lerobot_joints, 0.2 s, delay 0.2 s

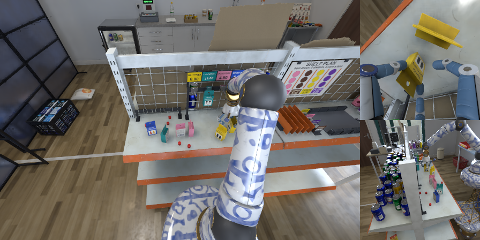R joints 21 35 3 91 -14 53 -36, 536 -203 66, -2 -16 -99, 90 42 -8, 59, tips 0 -37 138, 32 19 139, -33 19 139. Torso joints 558. Base. Camera 19 142 682, 68 -8 -73, -11 -99 0
{"j1.pos": 20.9, "j2.pos": 34.9, "j3.pos": 3.2, "j4.pos": 90.9, "j5.pos": -13.7, "j6.pos": 53.0, "j7.pos": -35.7, "grip.pos": 42, "thumb_x.pos": 0.0, "thumb_y.pos": -37.4, "thumb_z.pos": 138.4, "index_x.pos": 31.9, "index_y.pos": 18.8, "index_z.pos": 138.9, "middle_x.pos": -32.9, "middle_y.pos": 19.2, "middle_z.pos": 139.2, "t1.pos": 558.0, "forward.pos": 0.0, "left.pos": 0.0, "turn_left.pos": 0.0}

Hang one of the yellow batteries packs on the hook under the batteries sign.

{"j1.pos": 21.0, "j2.pos": 34.7, "j3.pos": 3.2, "j4.pos": 90.7, "j5.pos": -13.7, "j6.pos": 53.4, "j7.pos": -35.8, "grip.pos": 27, "thumb_x.pos": 0.0, "thumb_y.pos": -31.8, "thumb_z.pos": 139.6, "index_x.pos": 25.0, "index_y.pos": 14.5, "index_z.pos": 138.7, "middle_x.pos": -24.9, "middle_y.pos": 13.9, "middle_z.pos": 138.9, "t1.pos": 558.1, "forward.pos": -0.1, "left.pos": 0.0, "turn_left.pos": 0.0}
